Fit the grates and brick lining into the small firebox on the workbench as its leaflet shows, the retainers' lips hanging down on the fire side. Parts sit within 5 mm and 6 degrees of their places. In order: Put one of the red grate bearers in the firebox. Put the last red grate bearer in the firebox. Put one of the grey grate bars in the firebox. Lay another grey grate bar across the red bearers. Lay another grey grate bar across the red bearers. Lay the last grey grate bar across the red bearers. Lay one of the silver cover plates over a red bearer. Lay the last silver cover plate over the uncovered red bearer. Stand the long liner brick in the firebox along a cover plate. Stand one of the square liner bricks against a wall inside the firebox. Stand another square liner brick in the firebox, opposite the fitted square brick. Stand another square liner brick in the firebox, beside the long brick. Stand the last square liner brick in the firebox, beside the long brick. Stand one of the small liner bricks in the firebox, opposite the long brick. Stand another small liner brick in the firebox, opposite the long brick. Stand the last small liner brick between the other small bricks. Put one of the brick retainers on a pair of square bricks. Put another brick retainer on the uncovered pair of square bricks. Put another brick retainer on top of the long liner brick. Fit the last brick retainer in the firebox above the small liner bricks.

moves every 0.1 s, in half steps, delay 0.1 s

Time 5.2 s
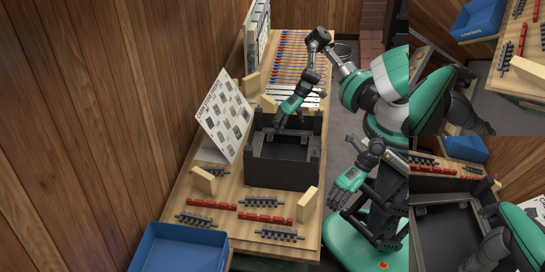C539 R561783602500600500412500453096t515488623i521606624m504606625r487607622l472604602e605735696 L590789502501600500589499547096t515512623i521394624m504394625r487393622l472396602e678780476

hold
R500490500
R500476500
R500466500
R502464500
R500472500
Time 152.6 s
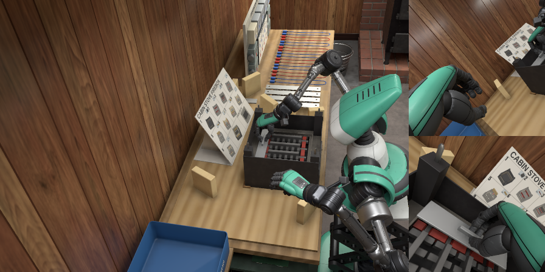C539 R532799603493600501403493525002t515538624i524556625m506556625r490543556l478542550e611749664 L537762494462582544553558438022t515472624i520434625m504434625r487434622l473432609e614801437

R504512501505498511500
R504514501505498511500
R504510501504498509500
R502512499
R502512499
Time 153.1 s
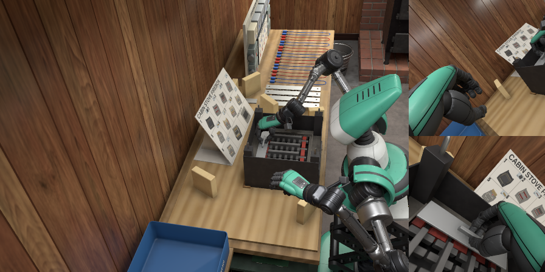C539 R532802603486599505404485523002t515538624i524556625m506555625r490543556l478542550e612749665 L537762494462582544553558438022t515472624i520434625m504434625r487434622l473432609e614801437

R504510499
R506504498
R504506499498500494500
R500508500497500488500
R496510501496500486500
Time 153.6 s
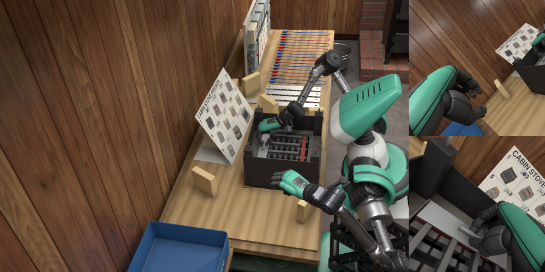C539 R533805603488599504403488523002t515538624i524556625m506555625r490543556l478542550e612749665 L537762494462582544553558438022t515472624i520434625m504434625r487434622l473432609e614801437

R496508501495500487500
R498508501497500490500
R500504500498500494500
hold
hold
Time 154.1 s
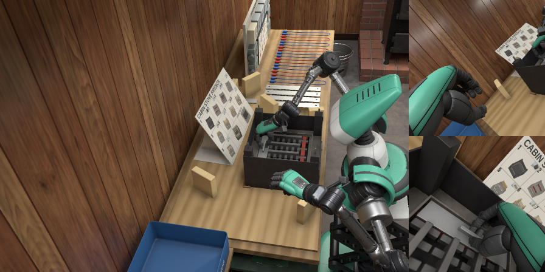C539 R532808603497600502403497523002t515538624i524556625m506556625r490543556l478542550e609750665 L537762494462582544553558438022t515472624i520434625m504434625r487434622l473432609e614801437

R500498500
hold
R502500499t501517494i498492497m500491496
Rt500506498i499497499m500497498
R502494499t500499500i500501500m500501500
R502478499t500499500i500501500m499501500
R502456501t500498500i500501500m499501500
R509436510501498502500t500498500i500502500m500502500e521496509
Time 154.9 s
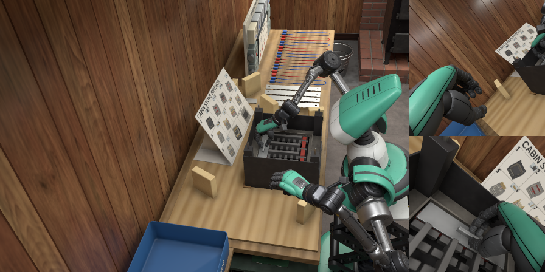C539 R533804603497600501403497523006t515536624i524557625m506557626r490543556l478542550e610749665 L537762494462582544553558438022t515472624i520434625m504434625r487434622l473432609e614801437

R513428517501494504500t500497500i500503500m500504500r500499502l500499501
R510452514501496504500r500498506l501498505
R505480505r500498504l500498504
R500498500t500499500r500497504l501499506
Rr500498504
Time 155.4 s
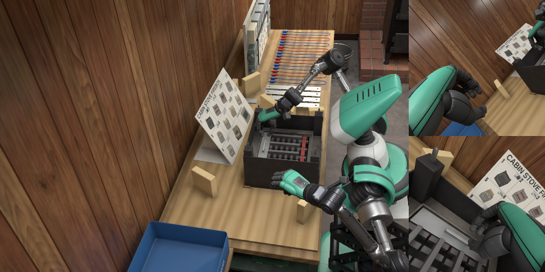C539 R534794605495600502402495521012t515533624i524560625m506561626r490541561l478540555e615749667 L537762494462582544553558438022t515472624i520434625m504434625r487434622l473432609e614801437

Rl501499504
Rl500500502
R514484515501496504500t500494500i500506500m500505499r500500502
R536458544501488512500t500489500i500512500m500511499l500500501
R555442568503482518500t500484500i500516500m500516500r500501501
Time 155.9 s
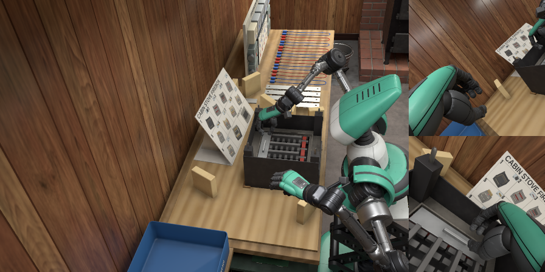C539 R536792607493600502402493519018t515530624i524563625m506564625r490539565l479539559e616749668 L536762494462582544553558438022t515472624i520434625m504434625r487434622l473432609e614801437

R564444580503480520500t500484500i500516500m500516500r500501501
R567452584501478520500e596586566
R567458584501478518500t500494500e592604559
R566462586501478518500
R566464586501478520500
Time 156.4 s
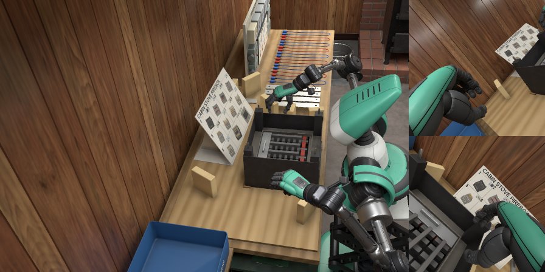C539 R552779629474597500403474500054t515512624i524581625m506582625r490540566l479539560e641768685 L537762494462582544553558438022t515472624i520434625m504434625r487434622l473432609e614802437

R568464588499478521500
R570464587497478519500
R568464588497478519500
R566464588497478519500
R563466585496478517500e528568489
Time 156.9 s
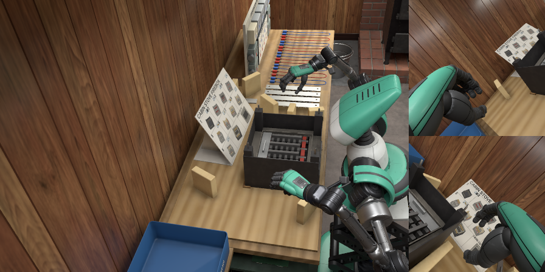C539 R569769651456589491413455482055t515512624i524582625m506582625r490540566l479539560e658798689 L537762494462582544553558438022t515472624i520434625m504434625r487434622l473432609e614802437

R557470578494480516500e522548488
R548474566495484514500
R538478552496488509500
R525486533497492505500
R510494514499496502500
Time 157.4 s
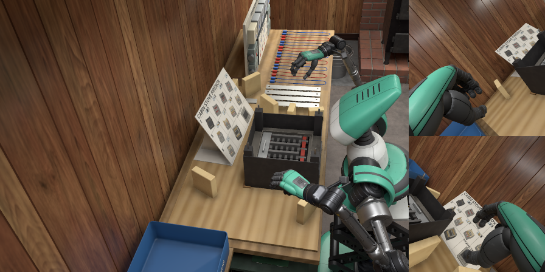C539 R582762668447582480423443472055t515512624i524582625m506582625r490540566l479539560e663810686 L537762494462582544553558438022t515472624i520434625m504434625r487434622l473432609e614802437

hold
hold
hold
B500498500
B500493500
B500486500
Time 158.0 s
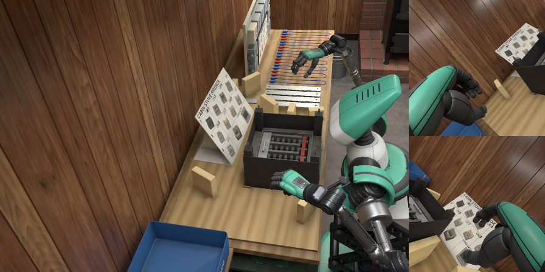C539 R582761669446582480423443471055t515512624i524582625m506582625r490540566l479539560e663811687 L537762494462582544553558438022t515472624i520434625m504434625r487434622l473432609e614802438

B500478500
B500470500
B500463500
B500458500
B500452500
